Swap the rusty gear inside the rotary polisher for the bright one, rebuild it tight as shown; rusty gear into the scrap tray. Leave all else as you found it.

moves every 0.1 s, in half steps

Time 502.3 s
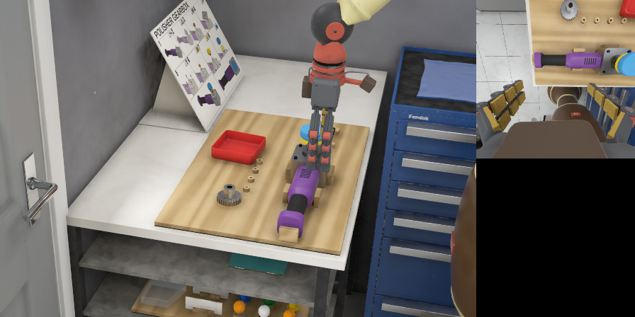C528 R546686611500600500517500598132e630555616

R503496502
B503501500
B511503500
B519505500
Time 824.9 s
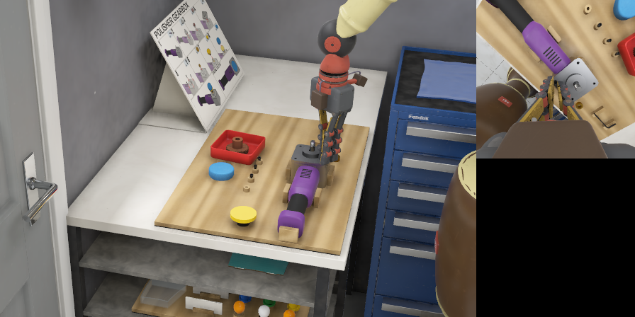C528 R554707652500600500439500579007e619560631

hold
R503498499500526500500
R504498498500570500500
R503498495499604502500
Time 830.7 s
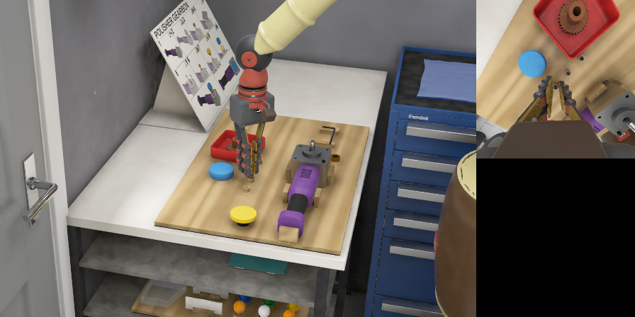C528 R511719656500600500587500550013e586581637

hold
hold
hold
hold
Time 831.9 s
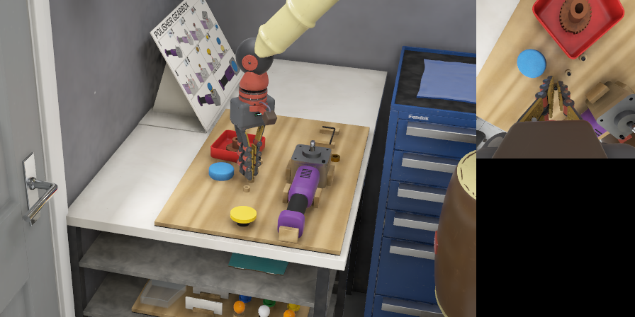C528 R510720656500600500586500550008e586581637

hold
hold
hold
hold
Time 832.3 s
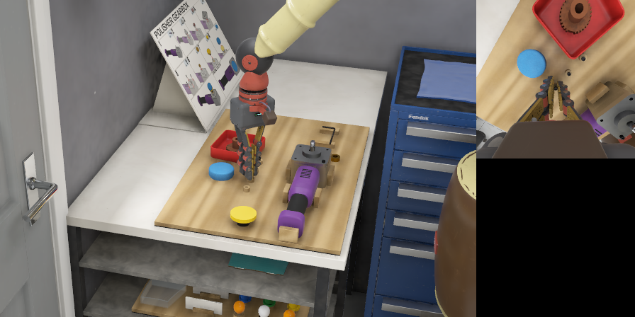C528 R510720656500600500586500550007e586581637

R503492499
R503484499
R503470502500498500500
R507458504500494500500
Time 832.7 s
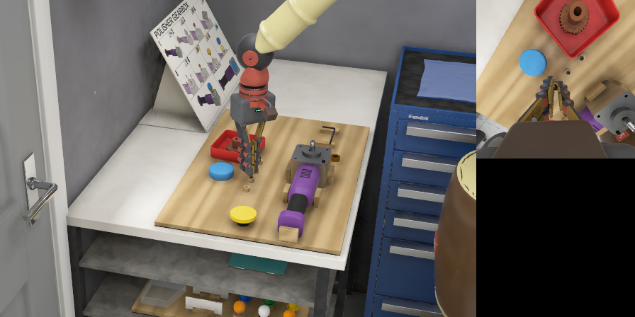C528 R511717656500600500586500551007e587579637

R515450507500482500500
R524444511500468500500
R537444516501444498500
R549448524501424498500
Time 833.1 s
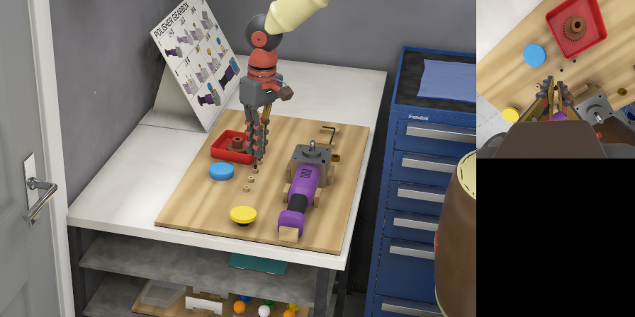C528 R516706659499600500567500574007e594573636

R560456529501408498500
R565462532500400500500
R568468531500396500500
R566476530501398498500
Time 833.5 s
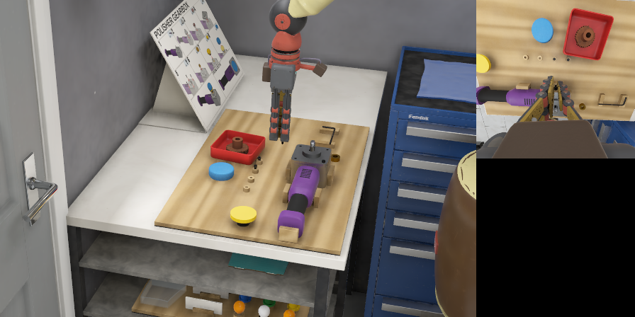C528 R529700665499600500504500600007e605566637

R558486528501408498500
R549498524501422498500
R537506516501444498500
R524510511501464498500
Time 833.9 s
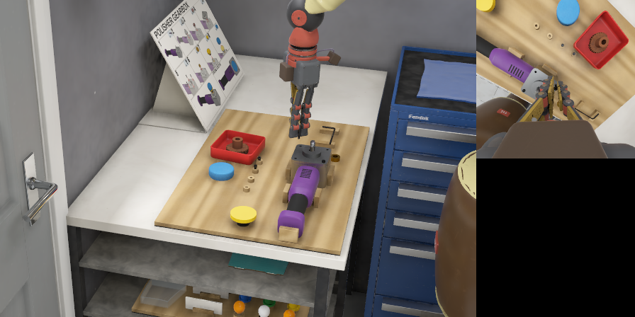C528 R538700669499600500457500590007e611563638

R514506504501480498500
R506504502
R503502499
hold
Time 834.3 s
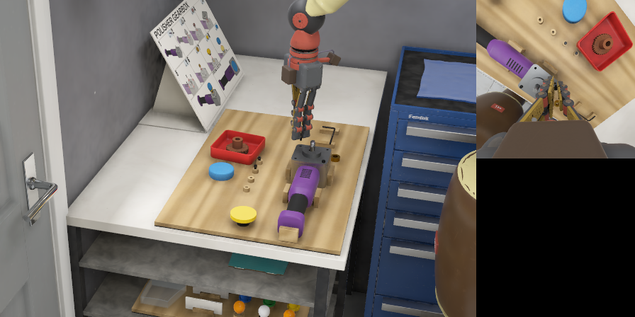C528 R538701670500600500452500588007e611563638

hold
R503496499
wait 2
R503506499
R501516498
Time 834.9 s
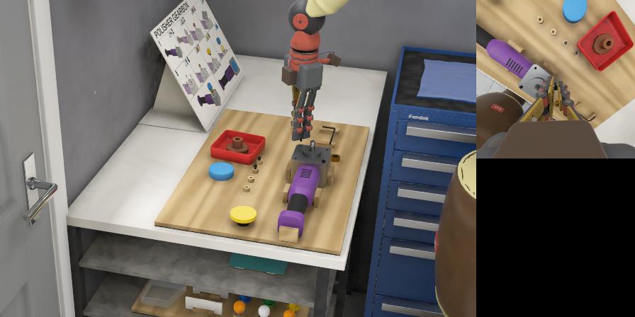C528 R539702669500600500452500588007e611564638

R502520497
R501512498
R503504499
hold
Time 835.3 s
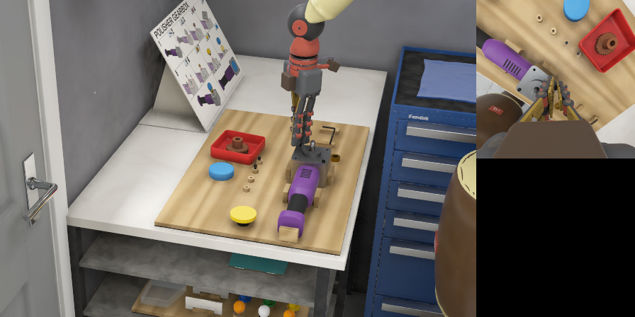C528 R538705669500600500452500588007e609565639

hold
hold
R503506499
R503512499
R503510499
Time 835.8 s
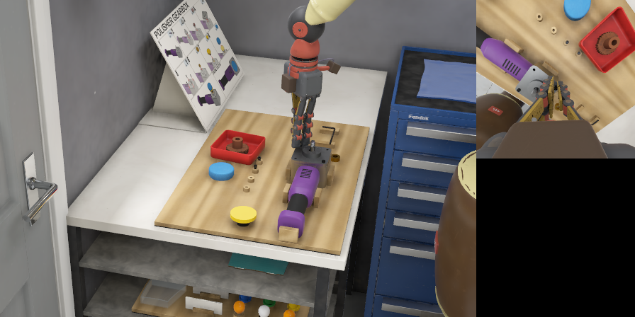C528 R539707669500600500452500588007e608566639

hold
hold
hold
R503500499500480500500
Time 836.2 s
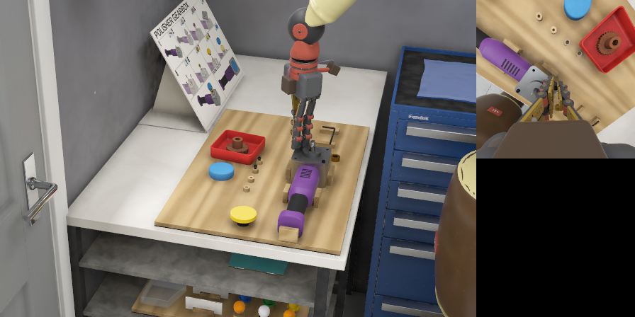C528 R539707669500600500452500588007e608566639

R503502499500472500500
R502500501500516500500
R501498506500576500500
R502498508500612500500
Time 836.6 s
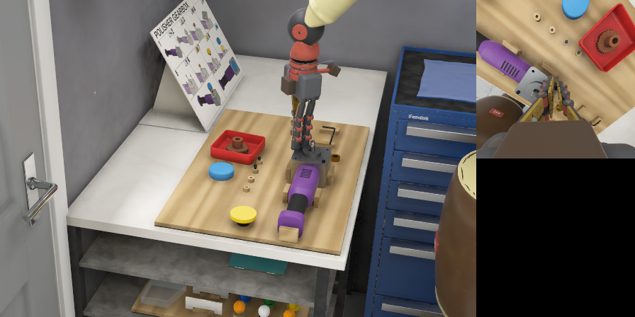C528 R538707669500600500463500593007e608566640

R502498508500620500500
R504498509500620500500
R505498508500620500500
R507498507502620501500
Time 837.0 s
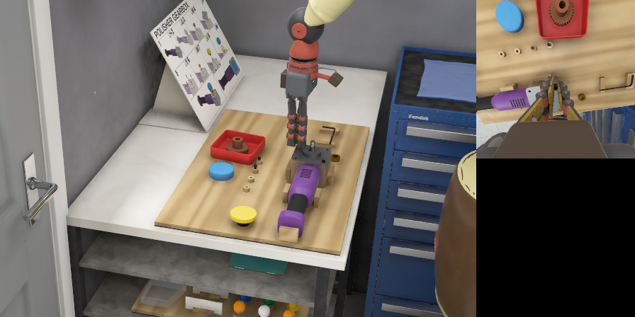C528 R539708671500600499545500589007e608566641

R508498505502620501500
R508498505500620500500
R510498504500620500500
R509498501500620500500
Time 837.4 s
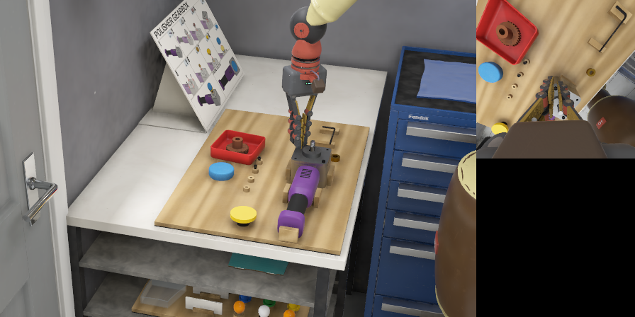C528 R540708672500600500597500526007e609566641

R509498501500620500500
R508498498500620500500
R508498498500620500500
R508498495500620500500
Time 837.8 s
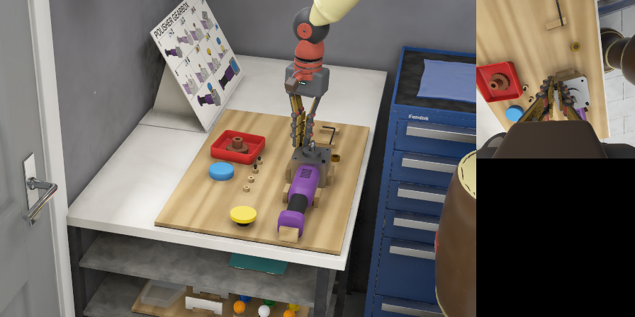C528 R541708672500600500584500445007e610566641

R505498496500612500500
R504494498500574500500
R501492498
hold
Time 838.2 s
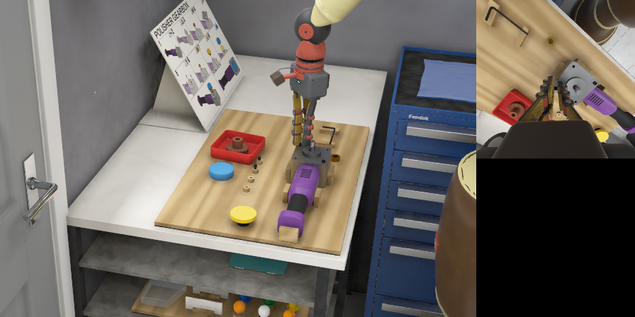C528 R542708671500600500544500410007e610565640

hold
R502490501500500500510
R502490501500500500508
hold
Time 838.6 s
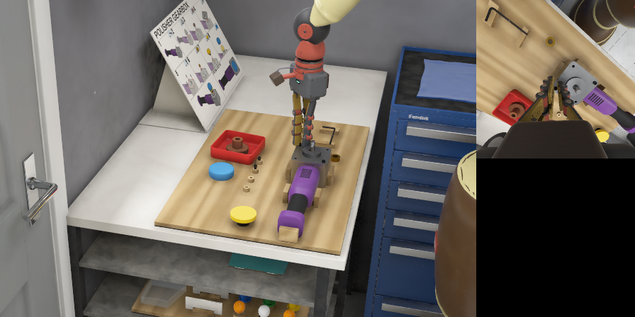C528 R542708671501600500544500410007e610565640

hold
R503496499
hold
R500500500500492500500
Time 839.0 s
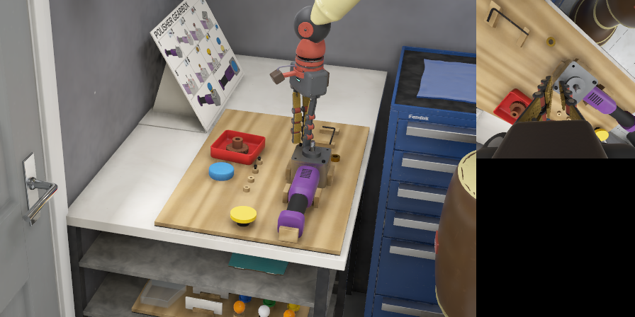C528 R542707671500600500544500410015e610565640

R499500502500454500500
R499502502499410502500
R496502502499386502500
R496498502500382500500
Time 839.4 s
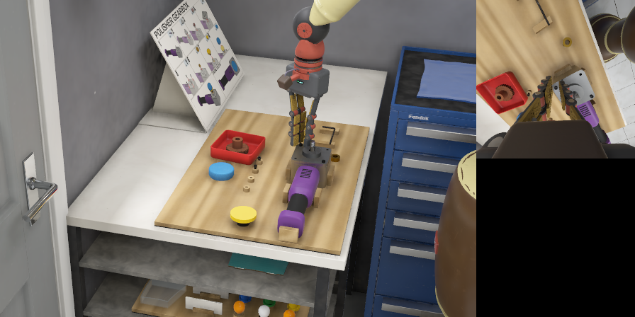C528 R541707671500600500582500443015e610566640

R496498502500380500500
R497498501500380500500
R496498500500380500500
R497498498502380501500
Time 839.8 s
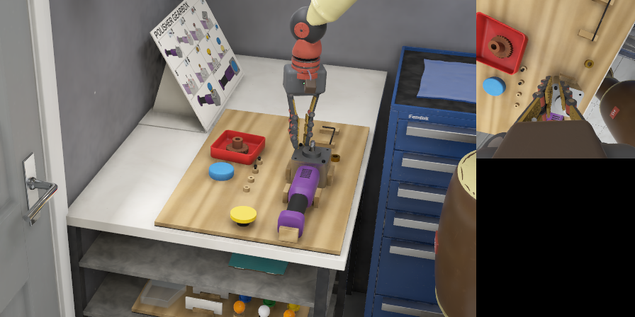C528 R540707672500600500597500523015e609566641

R496498495502380501500
R499498494500380500500
R499498494500380500500
R499498494500380500500
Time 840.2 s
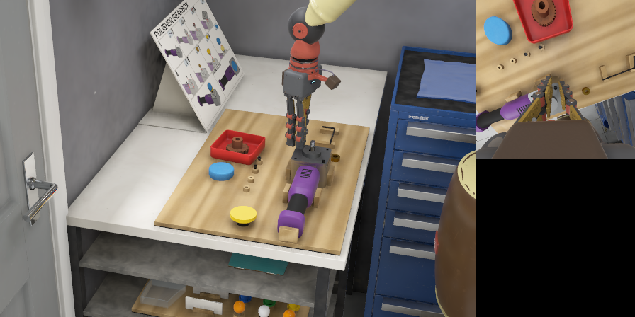C528 R539707671500600500547500588015e608566640

R500498493500380500500
R503498492500380500500
R507498493500380500500
R506498494500388500500
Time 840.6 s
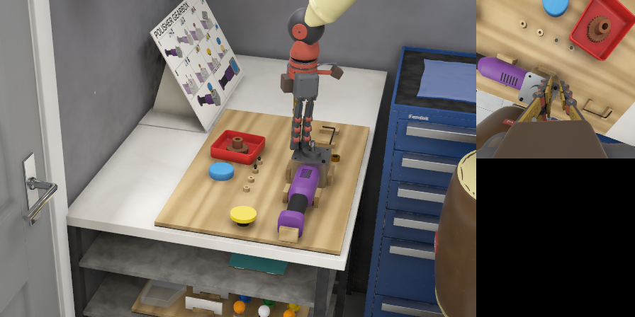C528 R539707670500600500466500594015e608566640

R505498496500428500500
R501498498500470500500
Re489496502
hold
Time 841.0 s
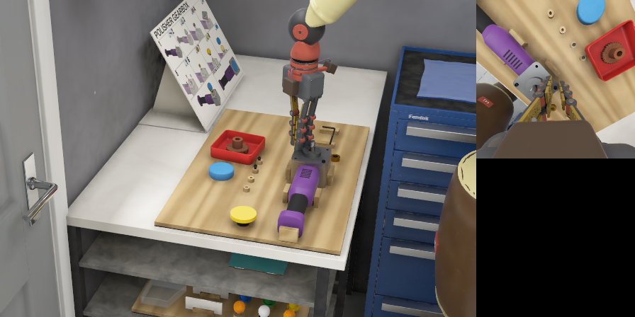C528 R539707669500600500437500578015e608566640

hold
hold
R503498499500502500485
hold
hold
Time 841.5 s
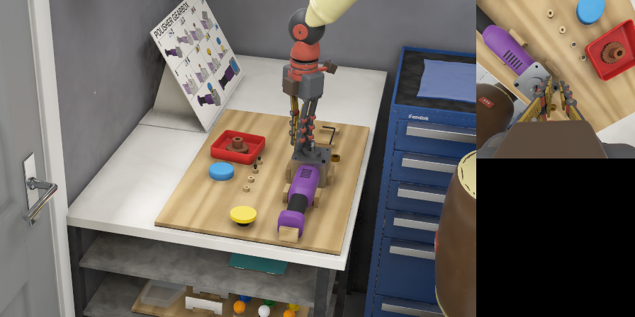C528 R539707669500600500438500578015e608566640

hold
hold
hold
hold
